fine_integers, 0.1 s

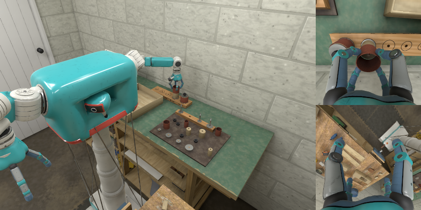R 298 -379 454, 1 -9 -100, 2 100 -9, 126, tips 0 -73 123, 72 0 123, 0 72 123, -72 0 123. L -14 737 127, 0 0 -100, -71 -70 0, 48, tips 0 30 123, 30 0 123, 0 -31 123, -31 0 123. Base. Camera 775 -360 901, -55 61 -58, 75 66 -1
29783,-37898,45426,330,31285,-1382,12610,0,-7259,12320,7248,0,12324,0,7240,12327,-7244,0,12325,-1390,73666,12656,-28944,12115,18,4775,0,3042,12297,3048,0,12271,0,-3073,12275,-3066,0,12277,0,0,0

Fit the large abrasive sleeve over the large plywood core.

29811,-37903,45416,332,31289,-1378,12610,0,-7259,12320,7248,0,12324,0,7238,12328,-7244,0,12325,-1409,73759,12167,-28941,12111,11,3301,0,1650,11824,1047,0,11534,0,-1007,11527,-969,0,11523,11,1,0
